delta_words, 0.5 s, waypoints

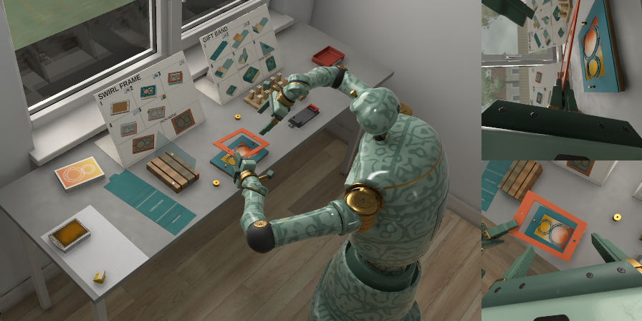R 205 1379 1565, -53 85 -2, -3 0 100, 110. L 117 1443 1433, -29 15 95, -16 97 -21, 2. Base. Camera 1542, 7 71 70, 100 -9 0

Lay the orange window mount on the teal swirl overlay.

R right 0 tipaway 0 L right 2 down 14 tipleft 1 close 2
